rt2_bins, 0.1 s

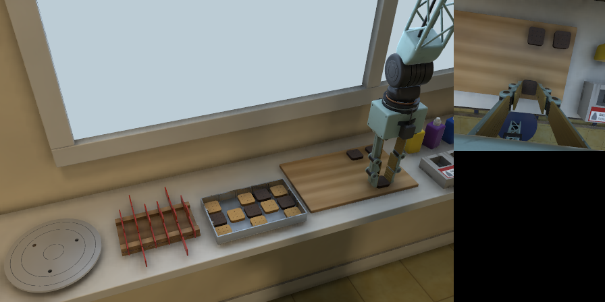R 643 -87 41, 0 0 -100, -3 -100 0, 41. Camera -145 655 873, 76 -26 -60, -33 -94 -1

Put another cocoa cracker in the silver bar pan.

0 128 128 134 128 128 128 199
